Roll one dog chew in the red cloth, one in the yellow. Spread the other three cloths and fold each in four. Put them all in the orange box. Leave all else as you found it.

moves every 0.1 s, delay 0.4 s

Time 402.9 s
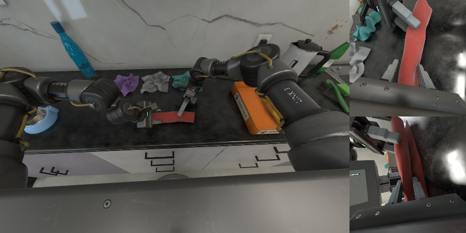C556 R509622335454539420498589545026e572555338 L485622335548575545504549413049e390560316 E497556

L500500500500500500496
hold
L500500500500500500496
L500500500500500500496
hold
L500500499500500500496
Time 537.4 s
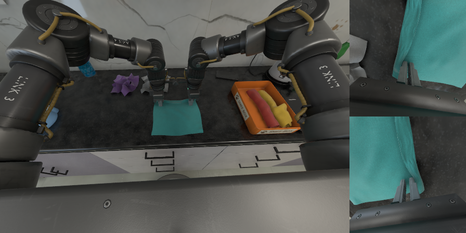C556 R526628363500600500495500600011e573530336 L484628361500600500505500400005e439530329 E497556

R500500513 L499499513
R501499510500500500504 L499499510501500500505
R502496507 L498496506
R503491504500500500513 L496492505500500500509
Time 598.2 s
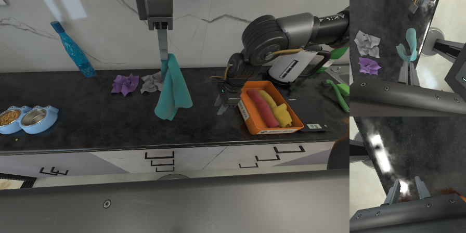C556 R554607334495600500495500600040e613518321 L497544332500600499505499400002e444473293 E497556

hold
hold
hold
hold
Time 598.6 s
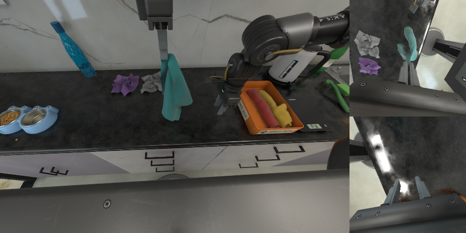C556 R554607334495600500495500600040e613518321 L497544332500600499505499400002e444473293 E497556

hold
hold
hold
hold
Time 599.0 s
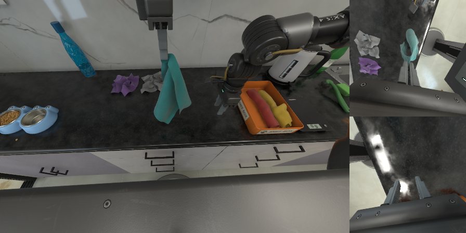C556 R554607334495600500495500600040e613518321 L497544332500600499505499400002e444473293 E497556

hold
hold
hold
hold
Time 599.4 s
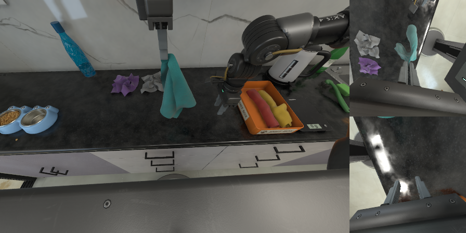C556 R554607334495600500495500600040e613518321 L497544332500600499505499400002e444473293 E497556

hold
hold
hold
hold
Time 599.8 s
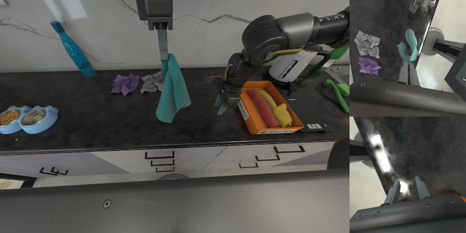C556 R554607334495600500495500600040e613518321 L497544332500600499505499400002e444473293 E497556

hold
hold
hold
hold
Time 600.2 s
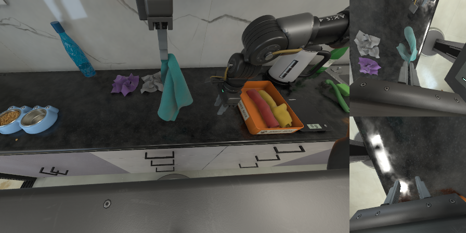C556 R554607334495600500495500600040e613518321 L497544332500600499505499400002e444473293 E497556

hold
hold
hold
hold
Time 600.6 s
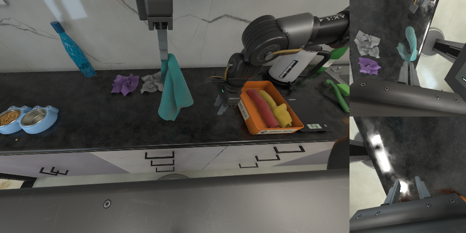C556 R554607334495600500495500600040e613518321 L497544332500600499505499400002e444473293 E497556

hold
hold
hold
hold
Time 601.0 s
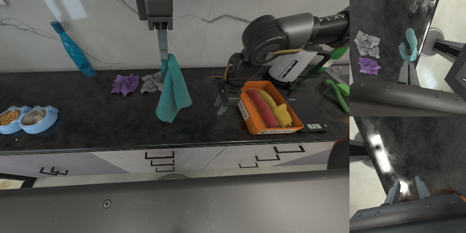C556 R554607334495600500495500600040e613518321 L497544332500600499505499400002e444473293 E497556

hold
hold
hold
hold
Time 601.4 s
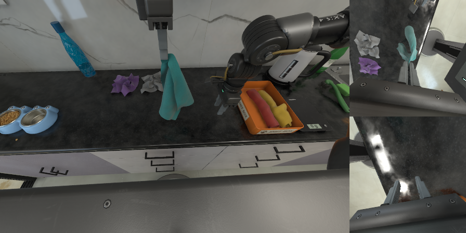C556 R554607334495600500495500600040e613518321 L497544332500600499505499400002e444473293 E497556

hold
hold
hold
hold
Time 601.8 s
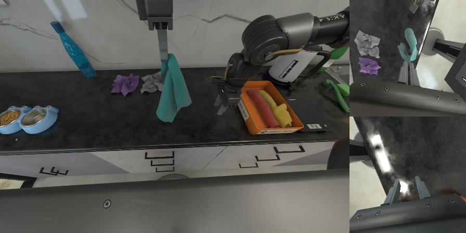C556 R554607334495600500495500600040e613518321 L497544332500600499505499400002e444473293 E497556

hold
hold
hold
hold
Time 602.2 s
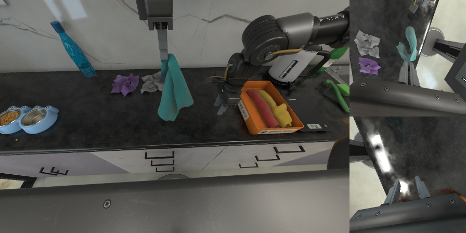C556 R554607334495600500495500600040e613518321 L497544332500600499505499400002e444473293 E497556

hold
hold
hold
hold
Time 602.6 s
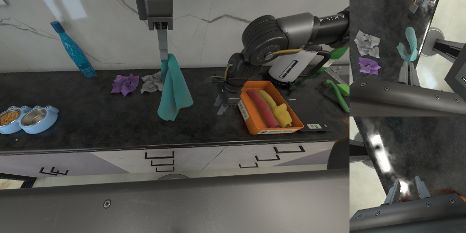C556 R554607334495600500495500600040e613518321 L497544332500600499505499400002e444473293 E497556

hold
hold
hold
hold
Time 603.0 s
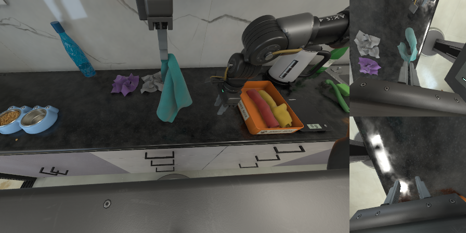C556 R554607334495600500495500600040e613518321 L497544332500600499505499400002e444473293 E497556

hold
hold
hold
hold
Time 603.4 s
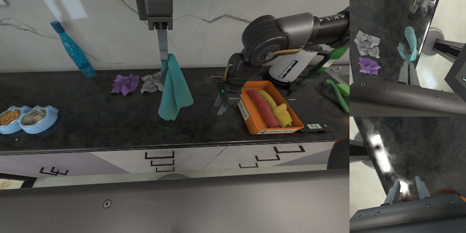C556 R554607334495600500495500600040e613518321 L497544332500600499505499400002e444473293 E497556

hold
hold
hold
hold
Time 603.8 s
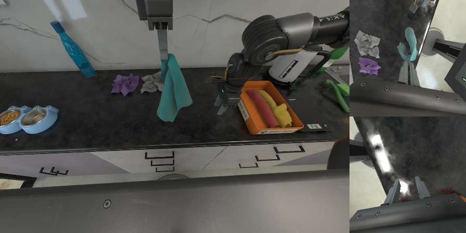C556 R554607334495600500495500600040e613518321 L497544332500600499505499400002e444473293 E497556

hold
hold
hold
hold
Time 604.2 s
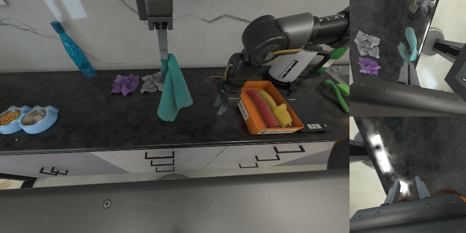C556 R554607334495600500495500600040e613518321 L497544332500600499505499400002e444473293 E497556

hold
hold
hold
hold
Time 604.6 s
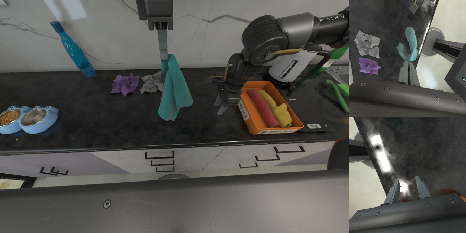C556 R554607334495600500495500600040e613518321 L497544332500600499505499400002e444473293 E497556

hold
hold
hold
hold
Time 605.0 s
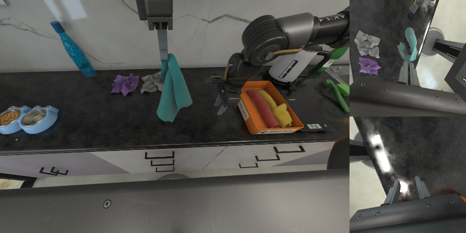C556 R554607334495600500495500600040e613518321 L497544332500600499505499400002e444473293 E497556

hold
hold
hold
R499499500500500502500 L500500499500504500500
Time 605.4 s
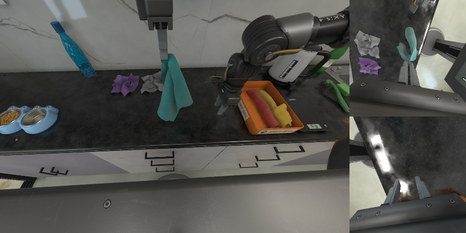C556 R554607334495600500495500600040e613518321 L497544332500600499505499400002e444473293 E497556

R497499500500500505503 L500500499500509500500
R496499500500500507500 L500500500500513500500
R496499500500500507504 L500500500500514500500
R496499500500500508500 L499500500501515500500
R495498500500500508500 L499500500501517500500
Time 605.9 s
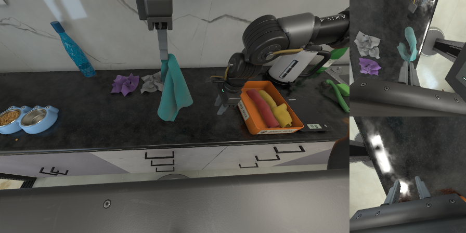C556 R554607334493600500495500600041e615519320 L497544332500600499500499400002e444473292 E497556

R495498500499500509500 L499500500500518500500
R495498499499500510505 L500500499500519500500
R495499499499500510500 L500500499500519500500
R495499500500500510500 L500500500500520500500
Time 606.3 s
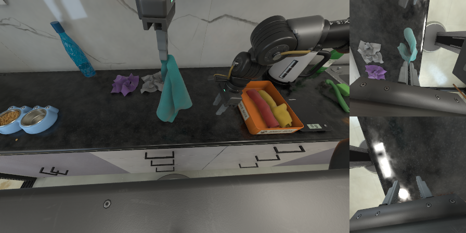C556 R552606334482598500495499600045e621522317 L496544332500600500479500402002e444472291 E497556

R494498500500500510500 L499500500500520500500
R494498500500500510505 L499500500500520499500
R493498500499500510500 L499500499500521499500e499495493
R494498500499500510500 L499501500500521500500
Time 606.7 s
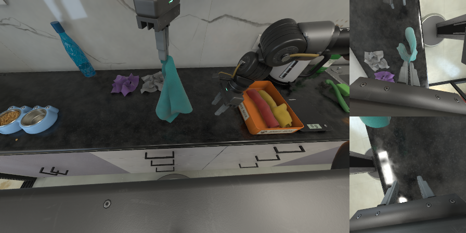C556 R550606334469595499495500600050e627526314 L496544332499600500455499411002e444471290 E497556

R493499500499500511500 L499501500501520500500
R494499500500500511504 L500500500501520500500
R493499500500500510500 L500500500500519500500
R493499499500500509500 L499500499500519500500
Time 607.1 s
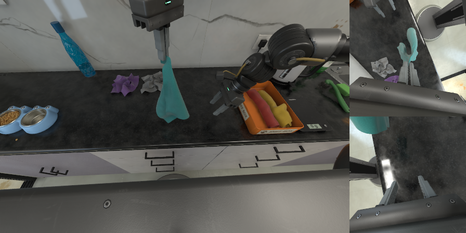C556 R547605334457590498495500600055e633531311 L496545332500600500432500427002e445470288 E497556

R492499499499500509500 L499501499500518500500
R492499500499500509500 L498501500500517500500
R492500500500500509500 L499501500500517500500
R492500500500501509503 L499501500500517500500
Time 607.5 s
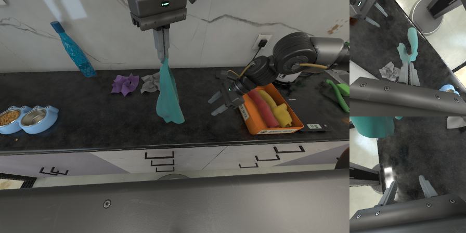C556 R545605334445584498495499600059e637536307 L496545332500600500415500447002e445469286 E497556

R491500499500500510500 L499501500500518500500
R490500499499500510504e506509495 L499502499500518500500
R490501499499500509500 L499503499500517500500
R489500499500500509500 L499504500500517500500
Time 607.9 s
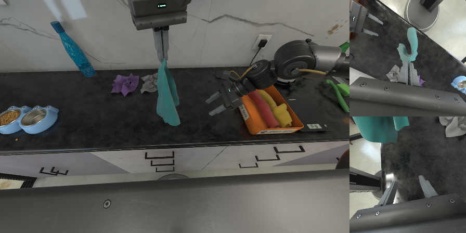C556 R542605334436577497495500600059e640541305 L496545332500600500405500468002e445468285 E497556

R489500500500500508500 L498505500500515500500
R489501500500500507500 L499505500500514500500
R489500500499500506500 L499506500500511500500
R489500499500500506500 L498506500500508500500
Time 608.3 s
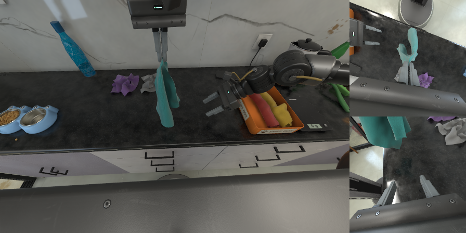C556 R538604334427568497495500600063e642544303 L495546332500600500400500491002e445468284 E497556

R489501499500500504500 L498509500500505500500
R489501499500500503500 L499512499500504500500
R489501499 L499517500
R489501499500500502500 L499519500500502500500e498503508
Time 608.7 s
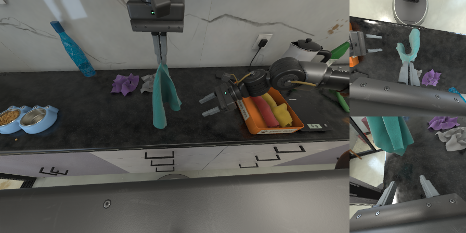C556 R533604334421561496495500600063e641548304 L495548332500600500400500507002e445468285 E497556

R490501500 L499518500e498503508
R492500500500500501500 L499515499500501499500e498503507
L500509499
R498500499
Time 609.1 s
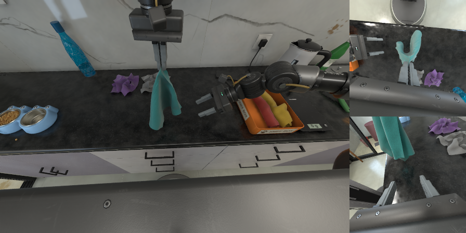C556 R529605333419558496495500600063e640550306 L494554332500600500401500511002e444469287 E497556

L500500500
hold
hold
hold
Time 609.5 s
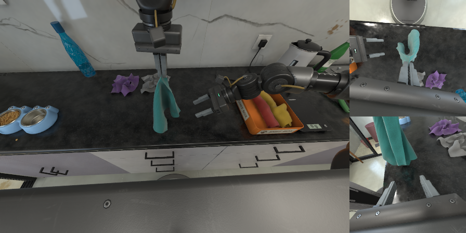C556 R527606333418558496495500600063e639550307 L494559331500600500401500512002e443471289 E497556

hold
hold
hold
hold
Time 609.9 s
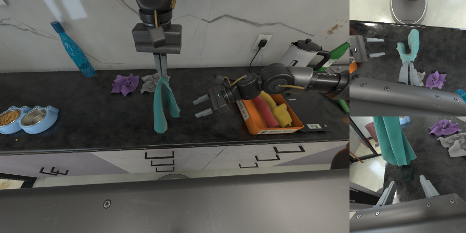C556 R527606333418558496495500600063e638550307 L494559332500600500401500512002e443471289 E497556

hold
hold
hold
hold
